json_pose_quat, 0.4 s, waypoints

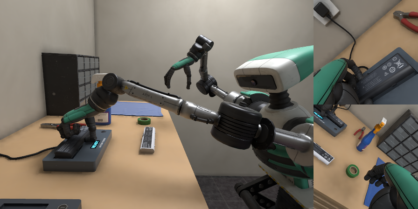R 469 -212 179, 0 0 -100, 100 0 0, 74, tips 15 2 125, 21 91 125, 4 92 125, -12 92 122, -27 94 108. L 820 89 28, 9 1 -100, -100 1 -9, 24, tips 17 -20 107, 17 -72 107, 6 -45 63, -10 -43 56, -22 -42 51. Camera 611 629 278, -5 -97 -22, -100 5 5
{"right": {"position": [0.469, -0.212, 0.179], "rotation": [0.003, 0.706, 0.708, 0.000], "gripper": 0.074, "thumb": [0.015, 0.002, 0.125], "index": [0.021, 0.091, 0.125], "middle": [0.004, 0.092, 0.125], "ring": [-0.012, 0.092, 0.122], "little": [-0.027, 0.094, 0.108]}, "left": {"position": [0.820, 0.089, 0.028], "rotation": [0.034, -0.703, 0.710, -0.028], "gripper": 0.024, "thumb": [0.017, -0.020, 0.107], "index": [0.017, -0.072, 0.107], "middle": [0.006, -0.045, 0.063], "ring": [-0.010, -0.043, 0.056], "little": [-0.022, -0.042, 0.051]}}

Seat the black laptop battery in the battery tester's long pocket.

{"right": {"ring": [-0.013, 0.092, 0.122]}, "left": {"position": [0.819, 0.089, 0.028], "gripper": 0.026, "thumb": [0.016, -0.018, 0.107], "index": [0.016, -0.073, 0.107], "ring": [-0.010, -0.043, 0.055]}}
